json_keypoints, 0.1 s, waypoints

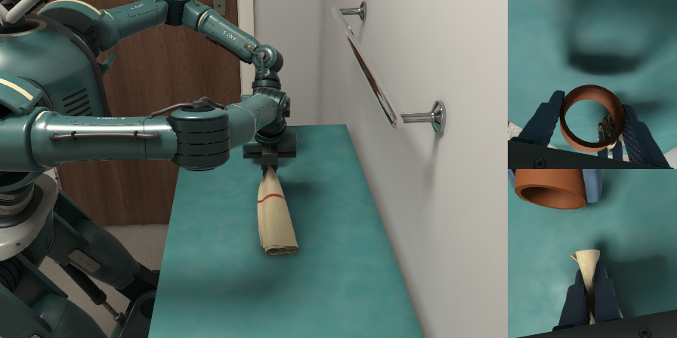R 466 108 40, -1 36 -93, 100 0 -1, 7. L 454 203 51, -8 -57 -82, 94 -31 12, 59. Base. Camera 451 -951 679, -2 86 -51, 100 0 -3
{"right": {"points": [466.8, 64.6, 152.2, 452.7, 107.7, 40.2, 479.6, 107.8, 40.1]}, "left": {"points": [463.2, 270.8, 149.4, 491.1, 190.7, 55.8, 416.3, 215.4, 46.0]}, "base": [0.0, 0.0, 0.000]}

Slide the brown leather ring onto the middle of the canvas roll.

{"right": {"points": [466.1, 65.2, 152.1, 453.0, 107.7, 39.9, 478.8, 107.7, 39.9]}, "left": {"points": [460.7, 273.8, 132.0, 498.2, 191.3, 44.8, 423.3, 193.4, 42.9]}, "base": [0.5, -0.5, 0.000]}
